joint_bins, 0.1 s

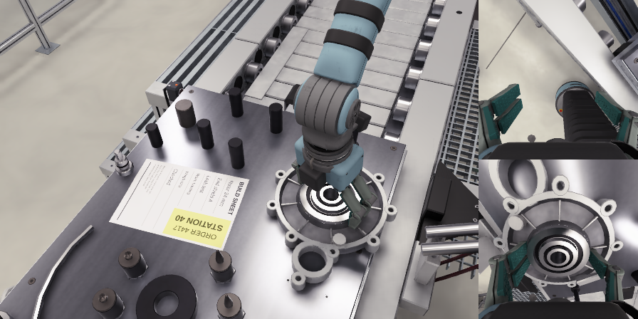R joints -32 121 124 99 -57 12, 259 -388 928, -16 -7 -98, 45 -89 -1, 99. L joints 67 0 46 0 -113 0, 552 212 954, 0 0 -100, 0 -100 0, 120. Torso joints 335. Camera 478 -59 1480, -14 -63 -76, -95 31 -8

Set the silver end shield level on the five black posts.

132 127 129 129 124 127 189 128 128 128 128 128 128 255 128
